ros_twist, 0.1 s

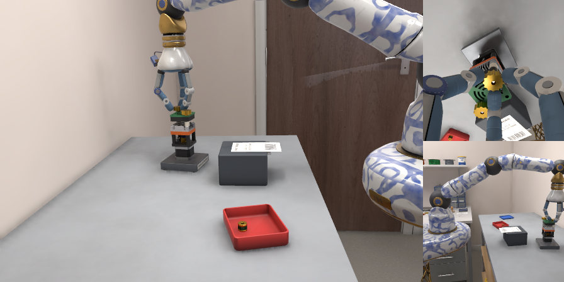R 539 -371 162, 0 1 -100, -100 2 0, 24, tips 0 -21 147, 17 10 147, -16 11 146. Base. Camera 699 592 322, -24 -94 -26, -97 26 -4

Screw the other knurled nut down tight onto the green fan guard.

twist: {linear: {x: -0.003, y: -0.004, z: -0.006}, angular: {x: 0.00, y: 0.00, z: 1.64}}
gripper: {position: 0.032}
thumb: {thumb_x: 0.000, thumb_y: -0.014, thumb_z: 0.008}
index: {index_x: 0.047, index_y: 0.030, index_z: -0.003}
middle: {middle_x: -0.014, middle_y: 0.012, middle_z: 0.008}
cmd_vel: {linear: {x: 0.000, y: 0.000}, angular: {z: 0.00}}
